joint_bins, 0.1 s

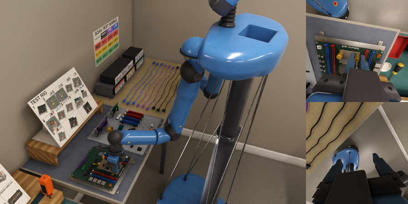R joints 35 0 114 0 -113 -18, 360 -411 95, 0 0 -100, -29 -96 0, 94. L joints 56 5 102 0 -107 136, 293 533 66, 0 0 -100, -22 98 0, 18. Torso joints 831. Base. Camera -344 1247 1178, 42 -70 -58, -83 -55 5

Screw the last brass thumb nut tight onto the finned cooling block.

128 128 128 128 128 128 255 128 128 128 128 128 128 1 128 128 128 128
